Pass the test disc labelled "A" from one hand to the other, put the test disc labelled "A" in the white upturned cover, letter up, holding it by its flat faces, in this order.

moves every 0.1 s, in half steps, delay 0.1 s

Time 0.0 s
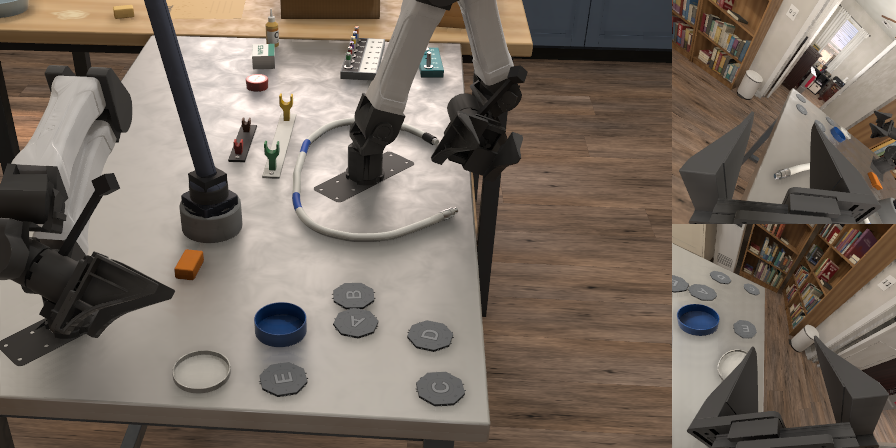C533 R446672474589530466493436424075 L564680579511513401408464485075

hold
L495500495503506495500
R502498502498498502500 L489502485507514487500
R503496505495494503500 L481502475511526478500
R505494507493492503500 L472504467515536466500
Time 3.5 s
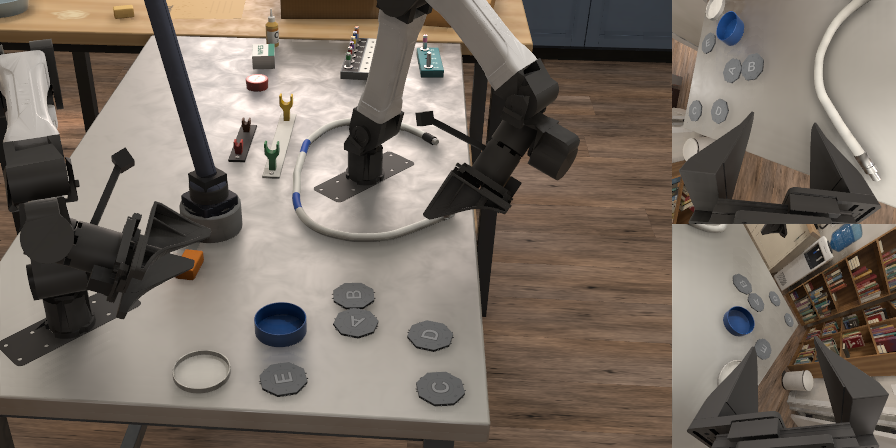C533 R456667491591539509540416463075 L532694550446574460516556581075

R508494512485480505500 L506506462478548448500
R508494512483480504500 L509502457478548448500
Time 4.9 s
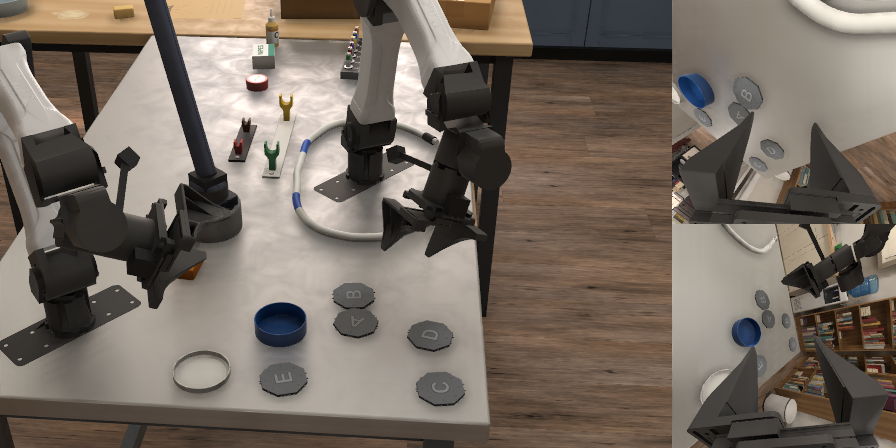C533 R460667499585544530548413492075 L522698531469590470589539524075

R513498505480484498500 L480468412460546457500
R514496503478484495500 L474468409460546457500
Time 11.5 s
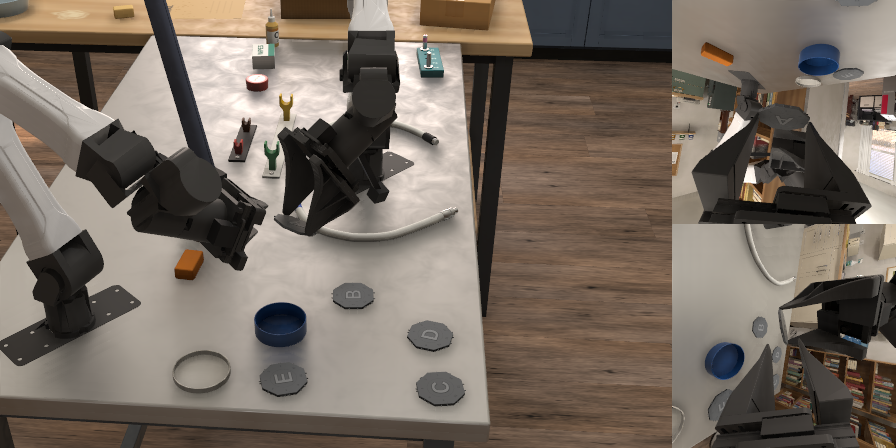C533 R473671515573547549539412525036 L483675521426549453550493414061

R544520503502506498500
R552532513502504500500
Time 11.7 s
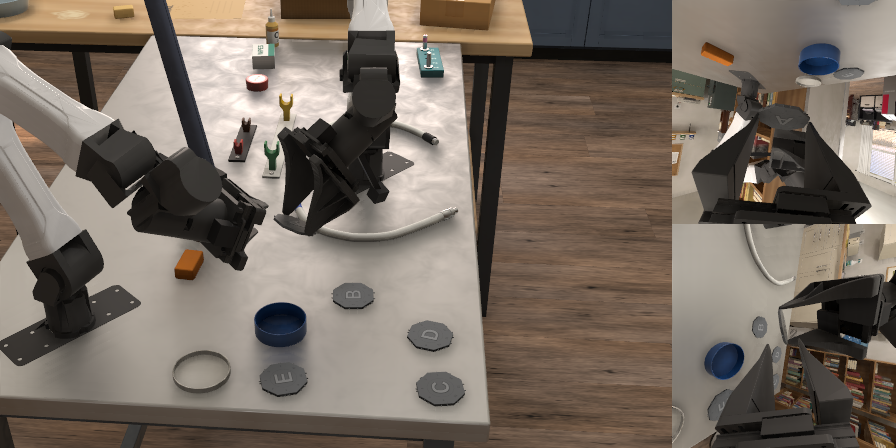C533 R473671515574547549539411525036 L483675521426549453550493414061

R548542525503502503500
R538540524503502505500
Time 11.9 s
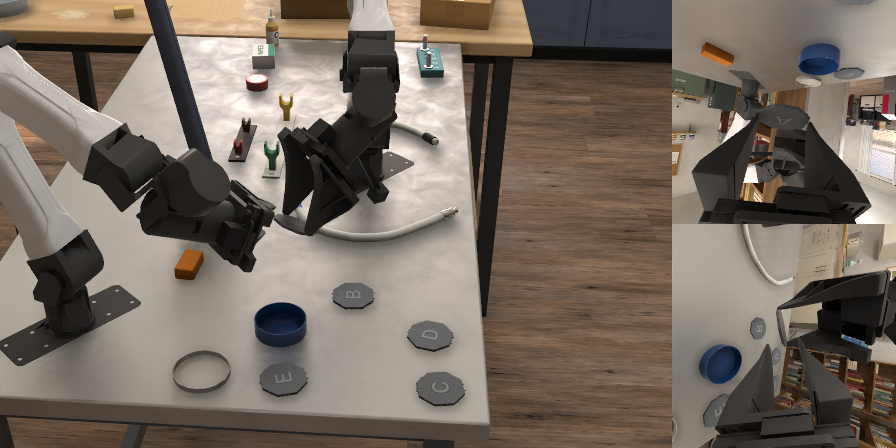C533 R477673517573546550540411524036 L483675521426549453550493414061

R529534518
R520524510502504502500
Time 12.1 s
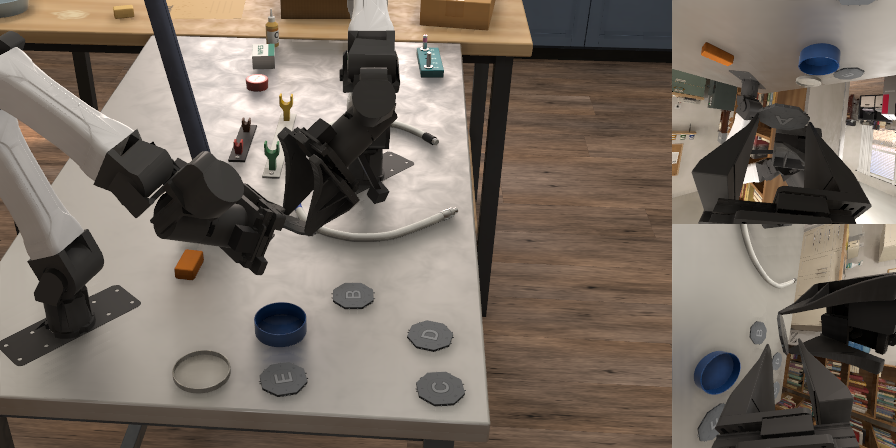C533 R479676519571547552540412524036 L483675521426549453550493414061

R513516505
hold
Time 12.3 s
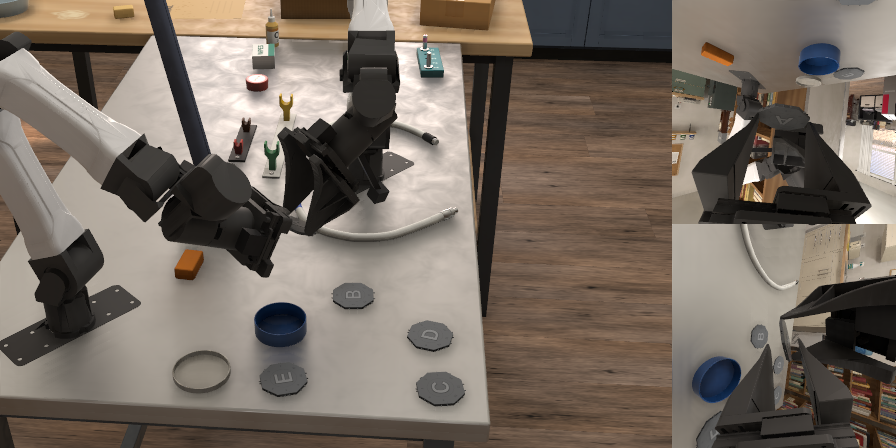C533 R480676520572547552541412524036 L483675521426549453550493414061

hold
hold
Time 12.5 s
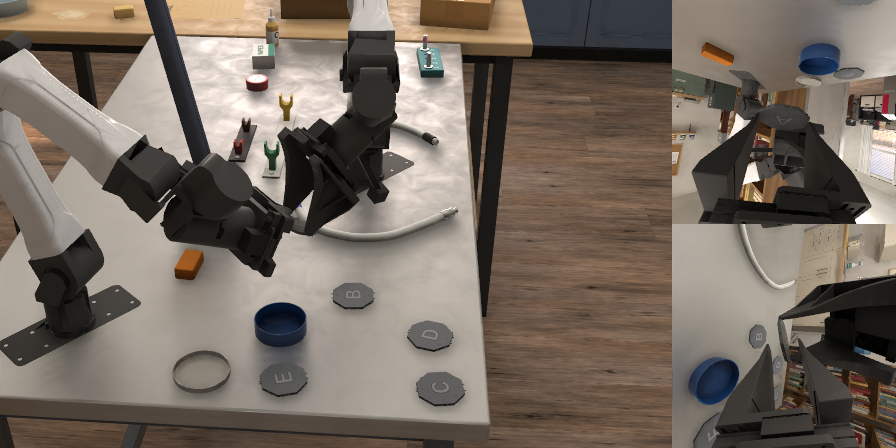C533 R480676520572546551540411524036 L483675521426549453550493414061

hold
R502516502501502504464
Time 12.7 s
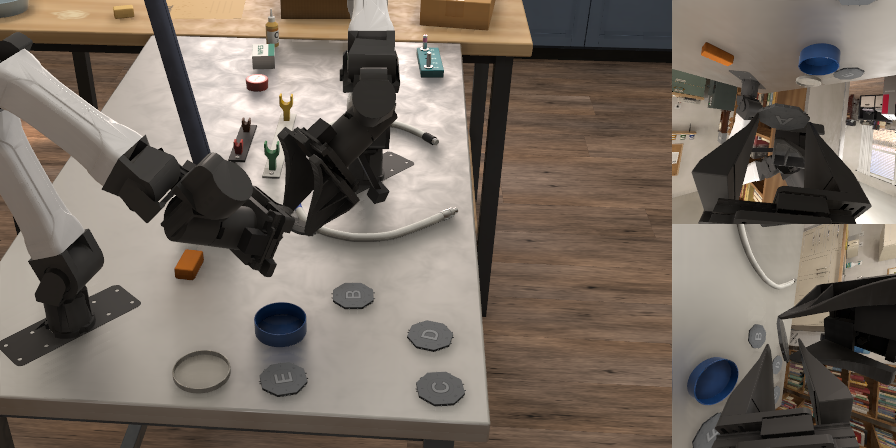C533 R481676520572546551540411524036 L483675521426549453550493414061

hold
hold
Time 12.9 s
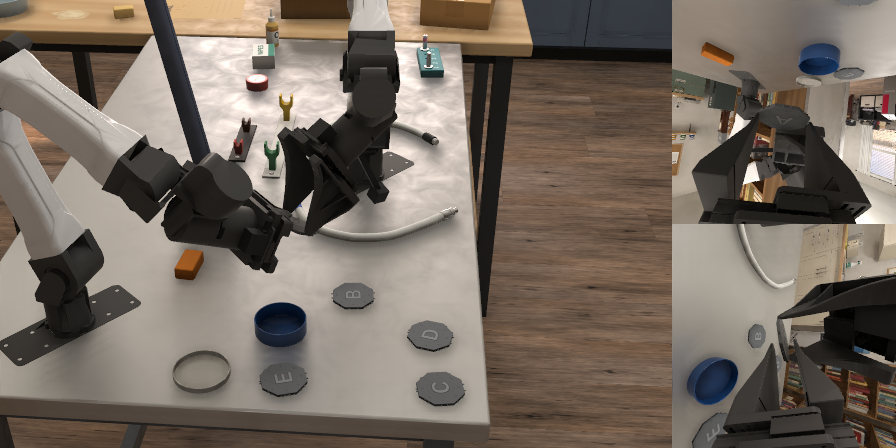C533 R481676520572546551540411524004 L483675521426549453550493414061

hold
hold
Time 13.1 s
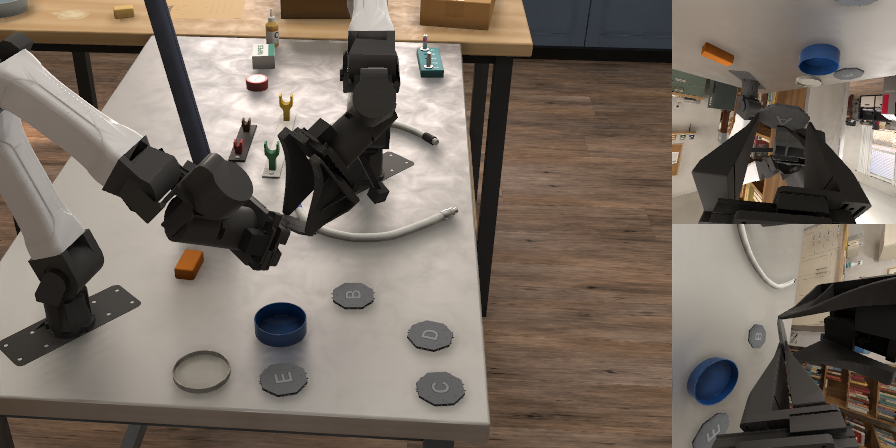C533 R481676520572546551540411524003 L483675521426549453550493414061

hold
L500488500489502502513
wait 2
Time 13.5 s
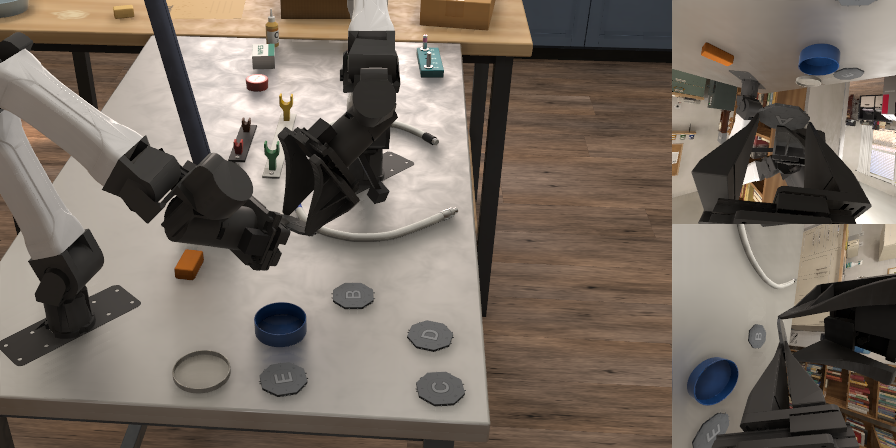C533 R481676520572546551540411524003 L483675521426549453550492414073

hold
L507480506494502501500
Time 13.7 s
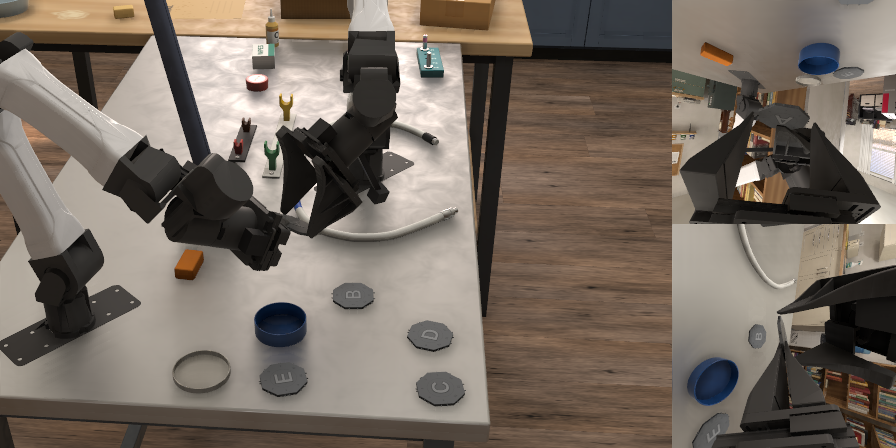C533 R481676520572546551540411524003 L483675521426548453550492414074

L518468512496502499500
R496518491499504506500 L540450525500496498500
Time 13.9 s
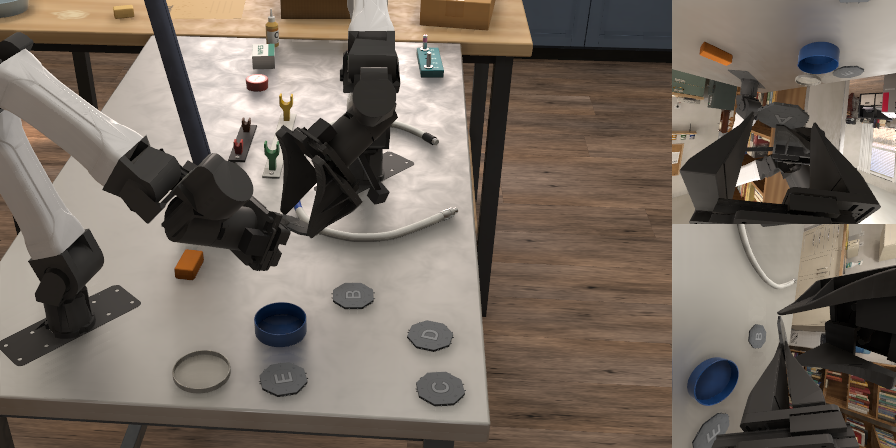C533 R481676520572546551540411524003 L483675520426548453550491414074

R486526468496508509500 L565428538503488495500
R473532437493514515500 L579418550506478493500
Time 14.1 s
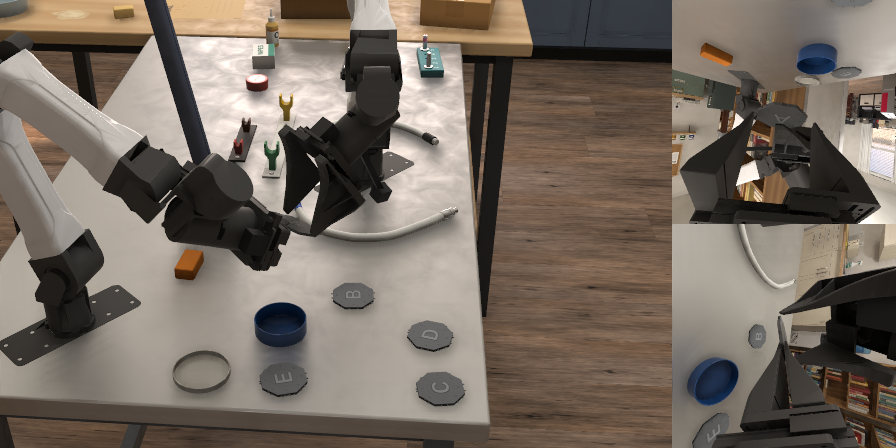C533 R481677520572546551540412524003 L486674522427550452551493414074

R457534403490522516500 L584426559510470490500
R439532381488526518500 L577452572521464490500
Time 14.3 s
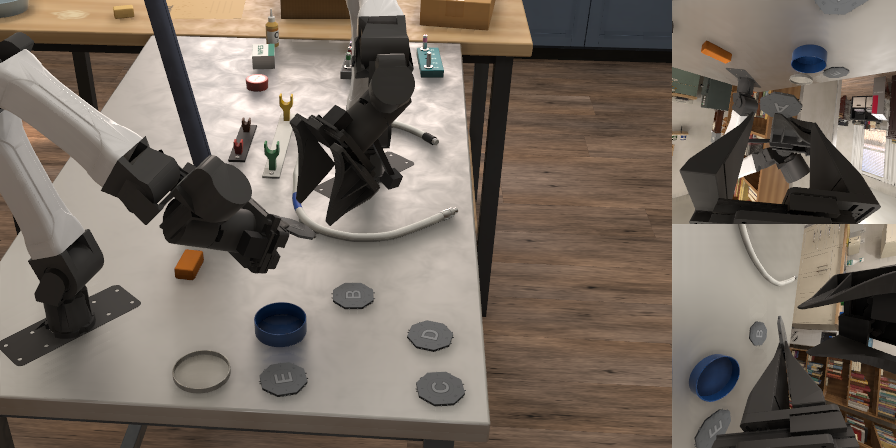C533 R480678515574549546543413523003 L492667523431550447556491418074

R424522377491528514500 L570480576530458492500
R408514384491526512500 L565500577534452493500
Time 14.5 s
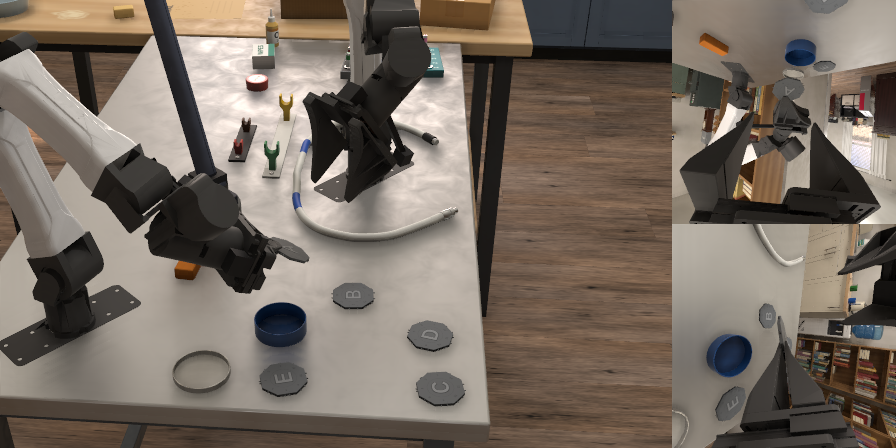C533 R476682504576554537550416520003 L498663528436552444562492422074

R395508398494526509500 L561506578536450493500
R383512418498526508500 L557512578534446493500
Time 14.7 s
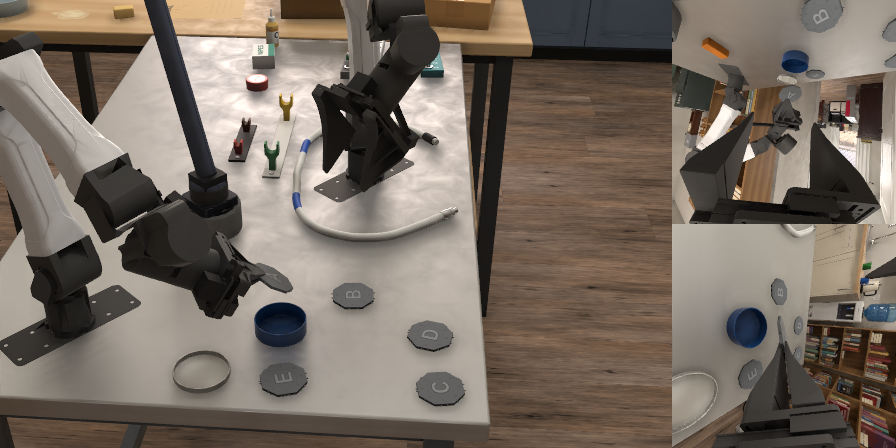C533 R470684493577558528556418516003 L502663532443557441570496428074

R373522442503528507500 L555522577534446495500
R385536465505524503500 L551532576536444495500
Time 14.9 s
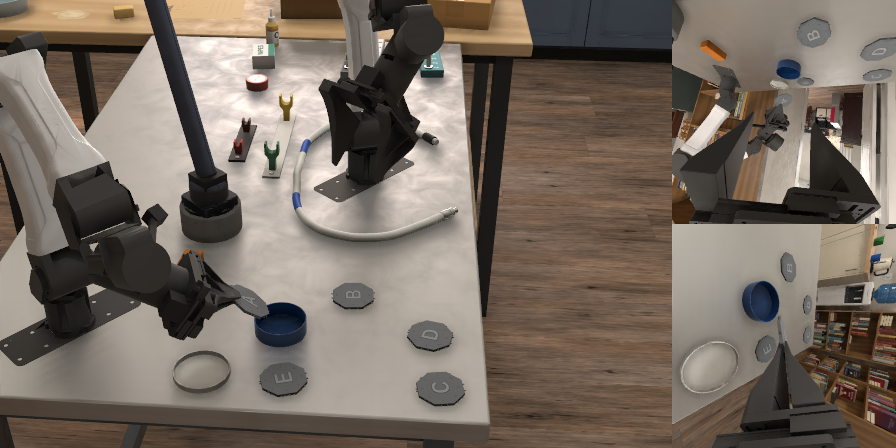C533 R462686484577560519560420510003 L506663536450561439577498436074

R413550488504518499500 L548542574535446497500
R445560509505508497500 L539544566533450499500
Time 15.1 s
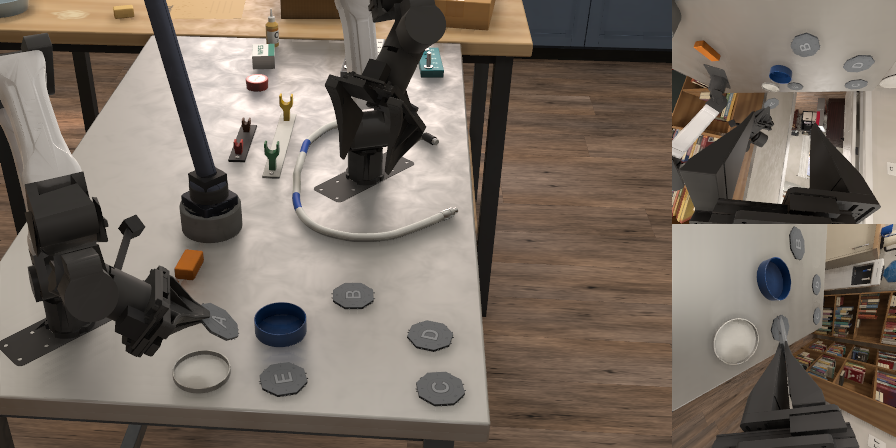C533 R454688478578562510561421504003 L509663541458565436584500445074

R471558522507502497500 L532536554527458500500
R490542518 L522526540520468500500
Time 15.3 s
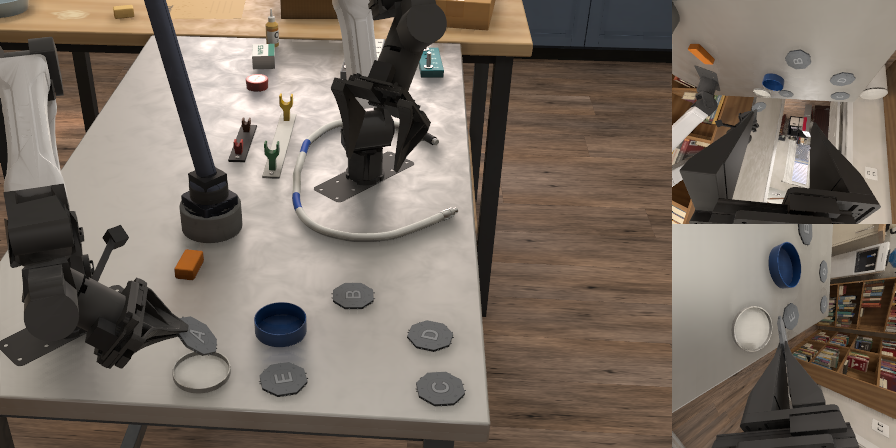C533 R449693479578562509562422500003 L511666544465569437589503454074

R501524504 L515518528515478499500
R505514497
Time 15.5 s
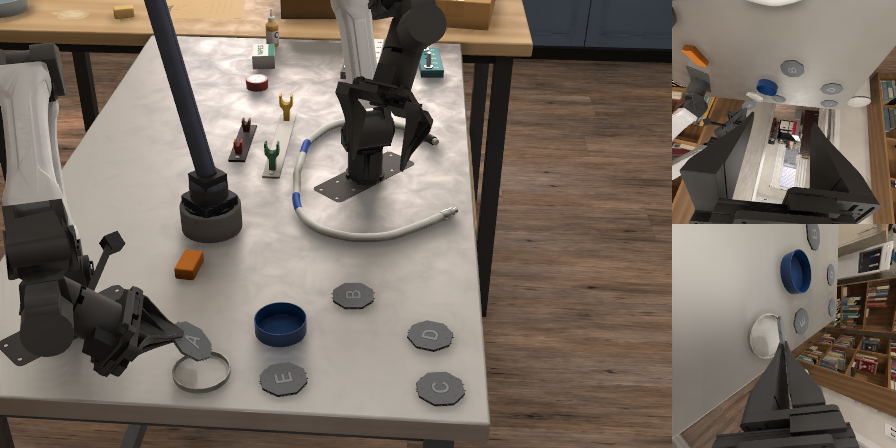C533 R448696481578562511563422498003 L513667546469571437592504460074

hold
hold
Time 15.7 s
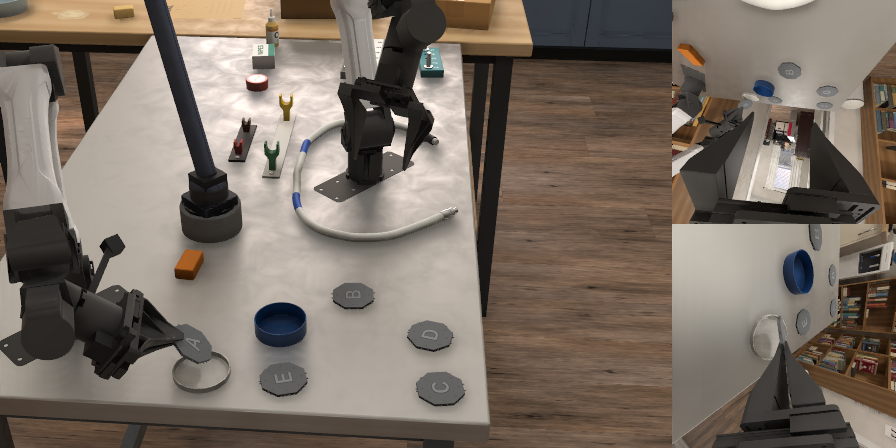C533 R448696481578562510562422499003 L513667546471572437592504462074

hold
R503506503501500496500
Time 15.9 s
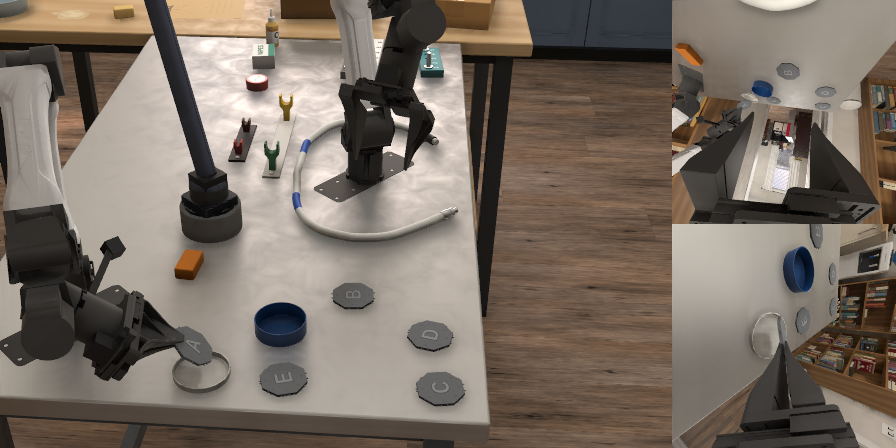C533 R448696480578562509562422500003 L514667546471572437593504463074

hold
hold
R508514493498502500500
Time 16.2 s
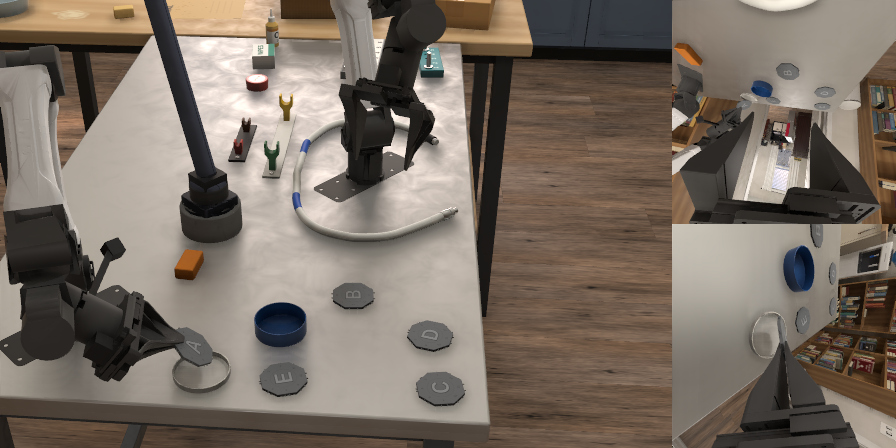C533 R448697480578562509562422501003 L514667546471572437593504463074

R512522484495506503500
R519532486497506503500
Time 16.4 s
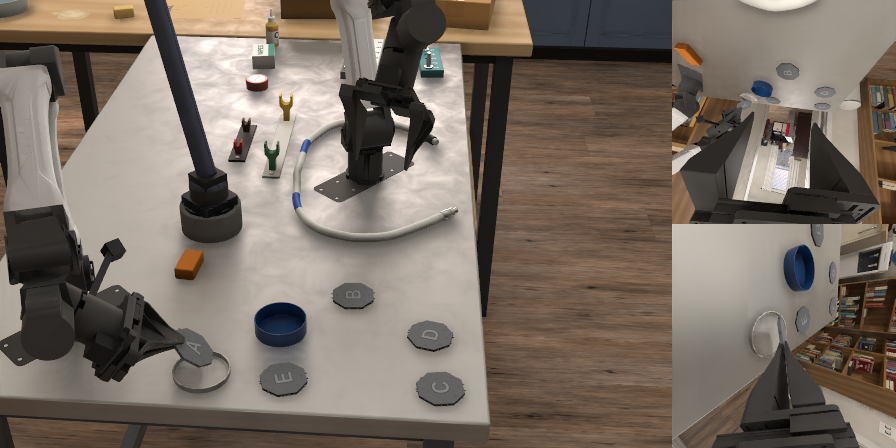C533 R449697480578562508562421501003 L514667546471572437593504463074

R524538493499504506500
R522536501501502504500
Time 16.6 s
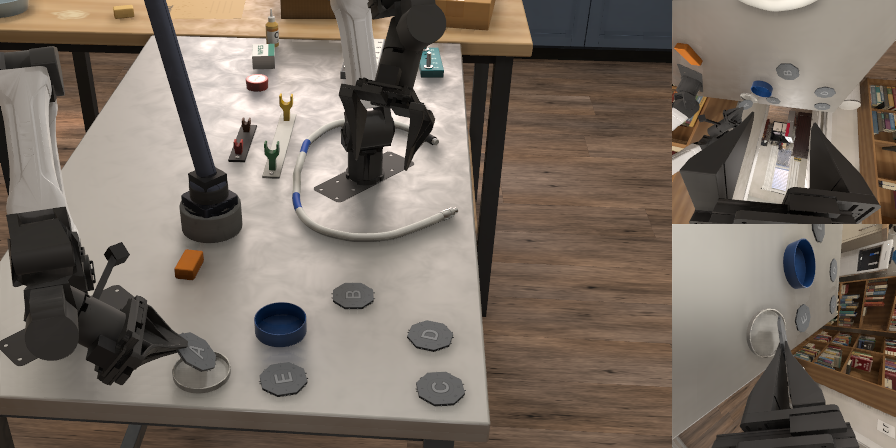C533 R450699479578562508562422502003 L514667546471572437593504463074

R520530504503500505500
R514522503
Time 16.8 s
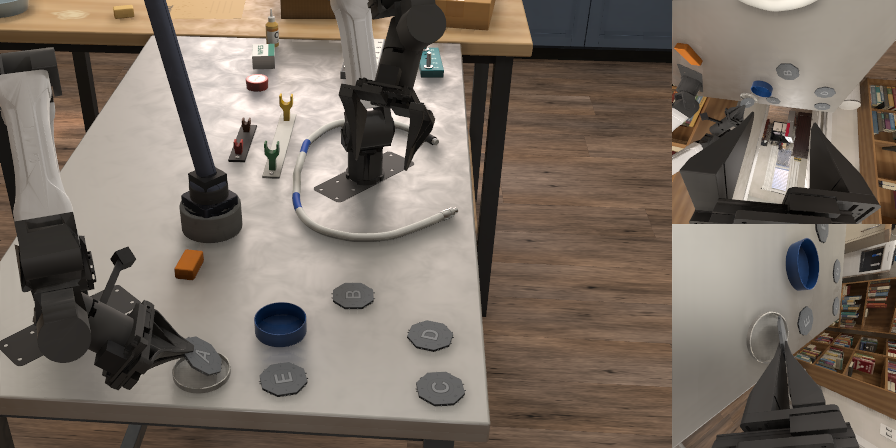C533 R452701480578563509563422502003 L514667546471572437593504463074

R510518502
hold
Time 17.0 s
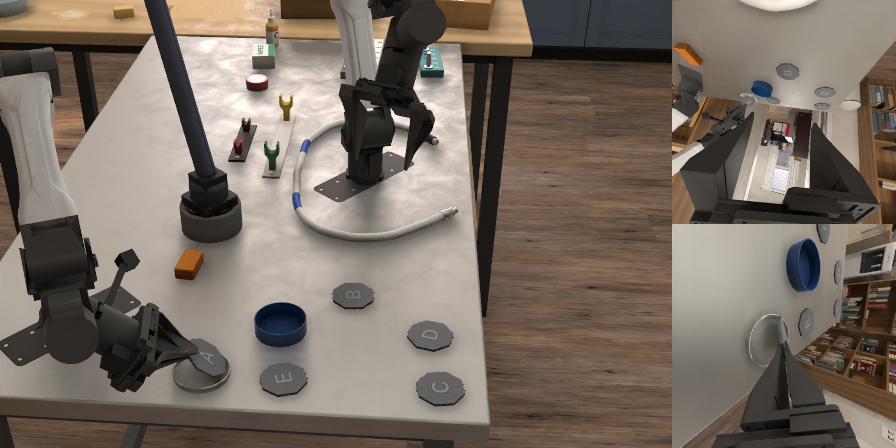C533 R453701480577563509563422502003 L514667546471572437593504463074

hold
hold
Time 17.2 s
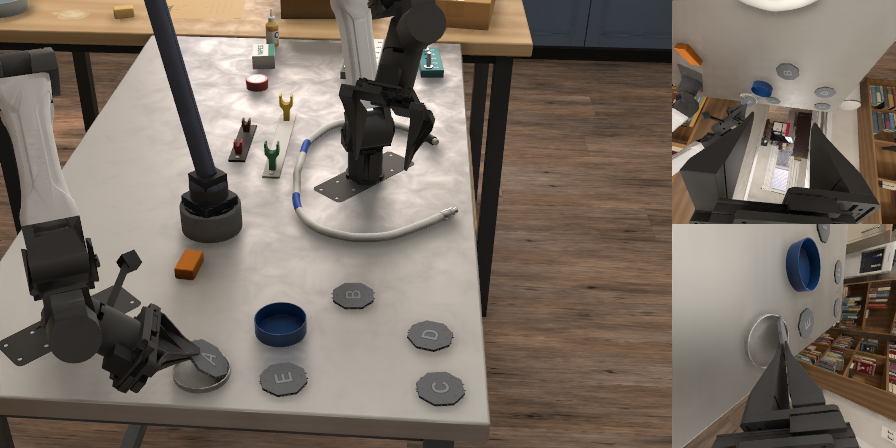C533 R453702480577563509563422502003 L514667546471572437593504463074

hold
R499512504502502502540
R499512504502502502540
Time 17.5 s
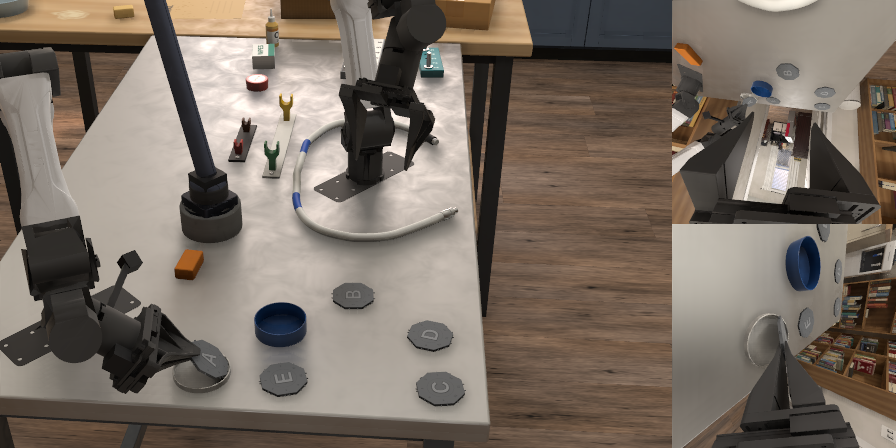C533 R453702480578563509563422502003 L514667546471572437593504463074

R499512504503502503540
R499510504503502503520
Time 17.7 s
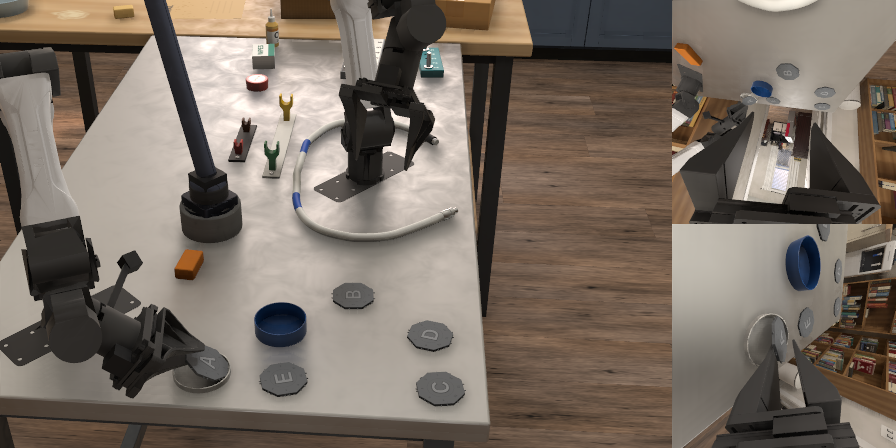C533 R453702480578563509563422502043 L514667546471572437593504463074

hold
hold
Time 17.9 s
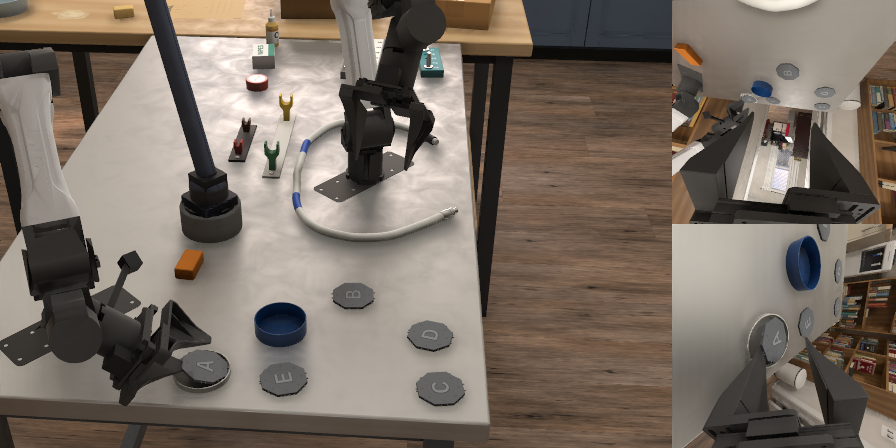C533 R453702480578563509563422502053 L514667546471572437593504463074

R499510504502500502500
R496506507503498503500
R492502510504496501500
R485496511502492498500
R479490514503490497500
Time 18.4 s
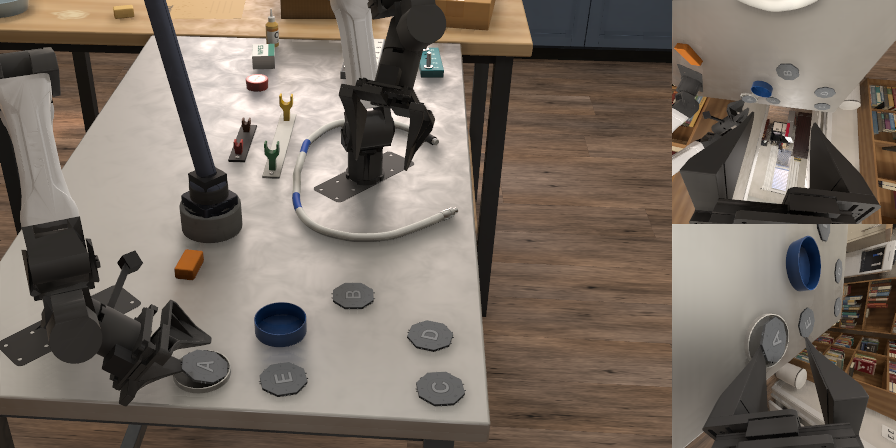C533 R453702480577563509563422502053 L514667546471572437593504463074

R465482513504490499500
R451472508506492501500
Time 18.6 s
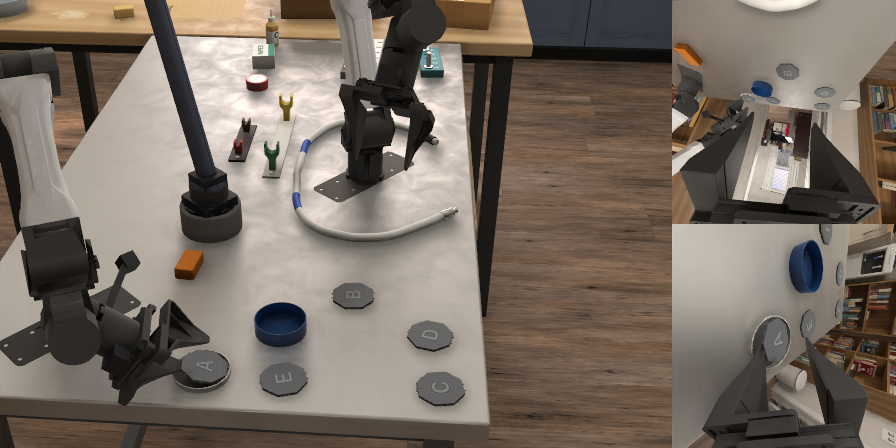C533 R451702481577563510563422502053 L514667546471572437593504463074

R442462502505494507500
R436452503503496513500
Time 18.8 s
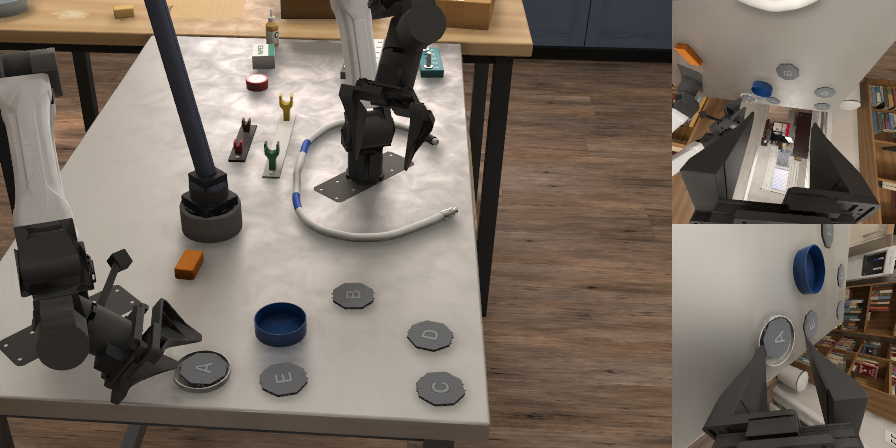C533 R448701480577564510564423502053 L514667546471572437593504463074

R432438510506496520500
R431422516506496528500
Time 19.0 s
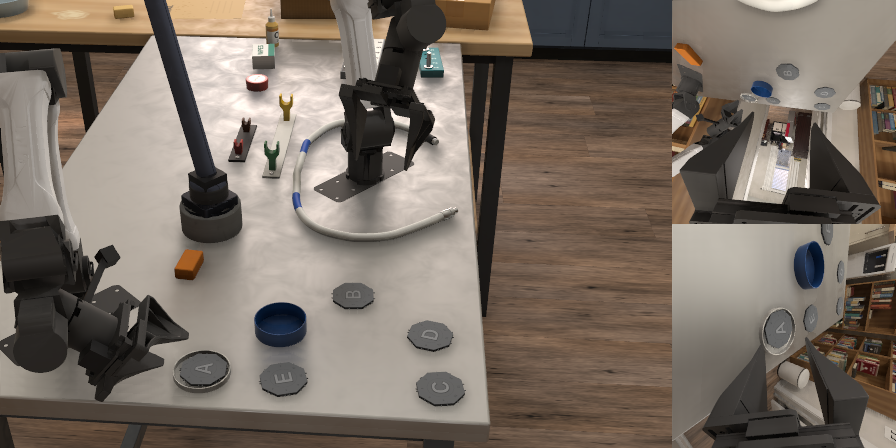C533 R444698479576565510565424501053 L514667546471572437593504463074

R433402516503496533500
R438390513500498537500
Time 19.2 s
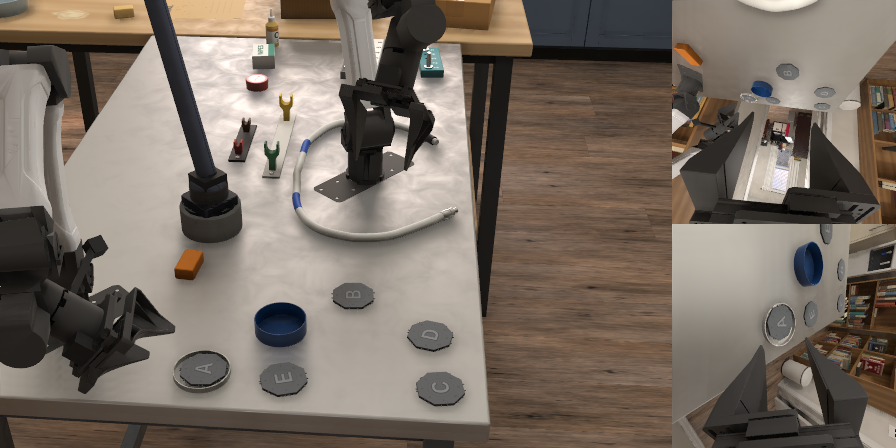C533 R440692478572569509569428500053 L514667546471572437593504463074

R452398512497498534500
R465418511497498526500
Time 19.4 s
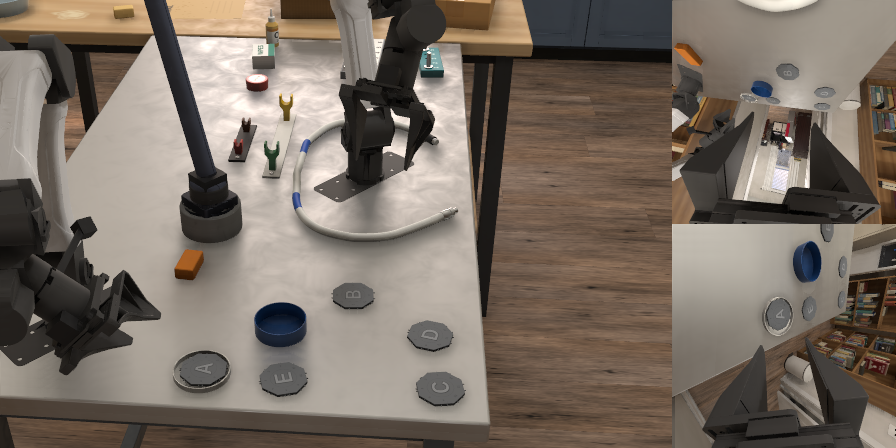C533 R437684476567574507574433502053 L514667546471572437593504463074

R476448515498498518500
hold
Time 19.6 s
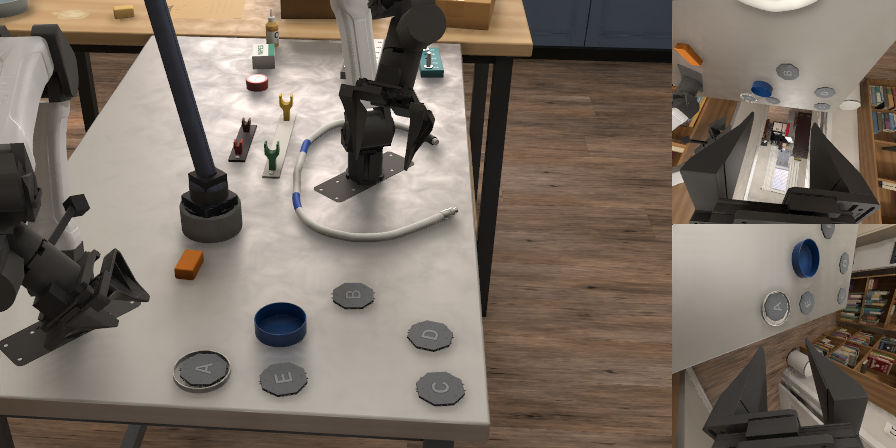C533 R435678476563577505577437504053 L514667546471572437593504463074

hold
hold
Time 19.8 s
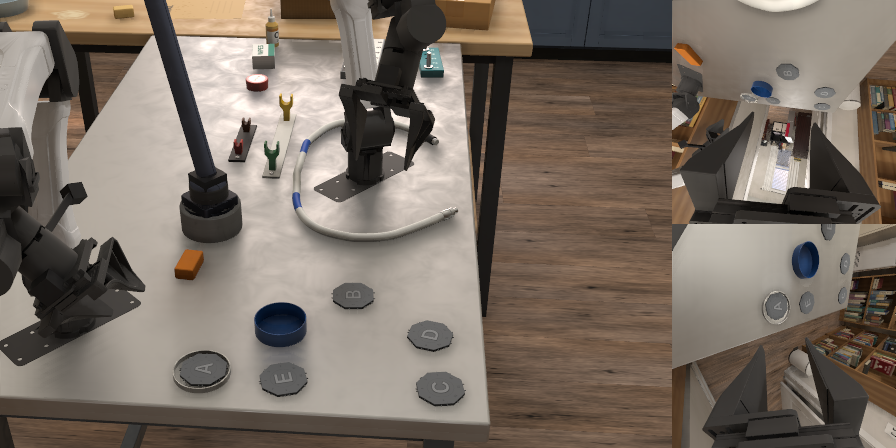C533 R434677477562579506579438503053 L514667546471572437593504463074

hold
hold
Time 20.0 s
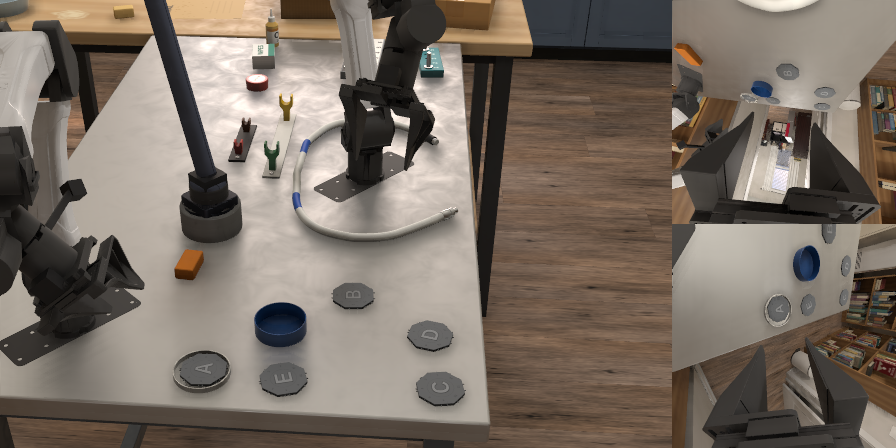C533 R434677478561579507579439502053 L514667546471572437593504463074

hold
hold
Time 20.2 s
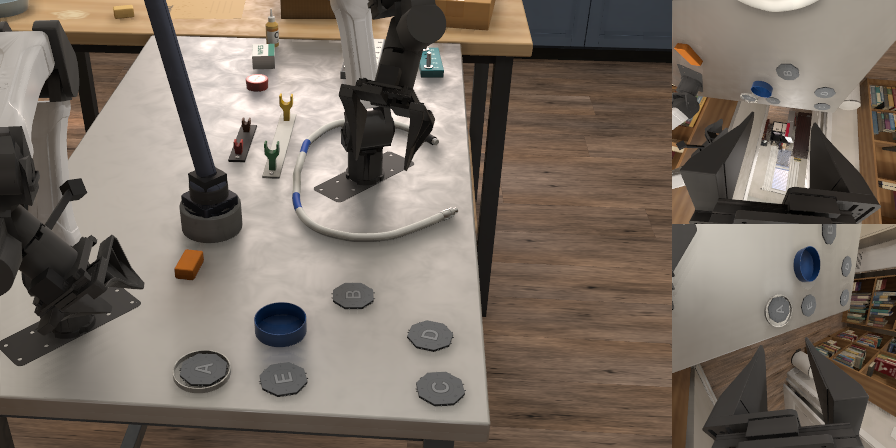C533 R434677478561579507579439502053 L514667546471572437593505463074

hold
hold
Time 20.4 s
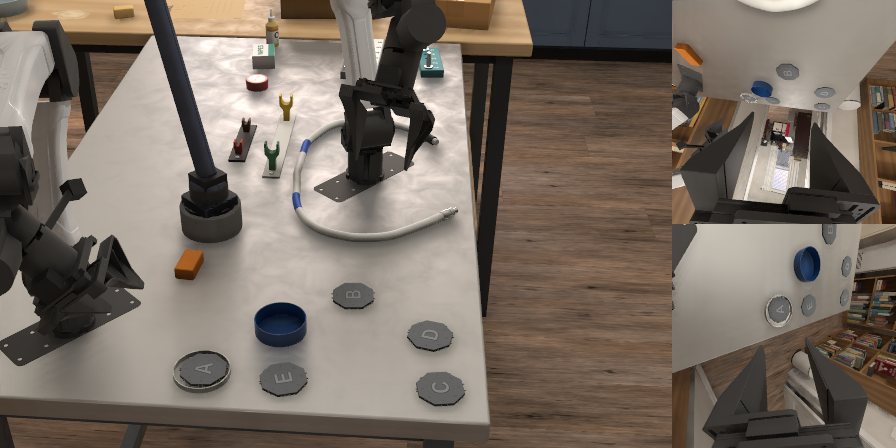C533 R434677478561579507579439502053 L514667546471572437593505463074

hold
hold
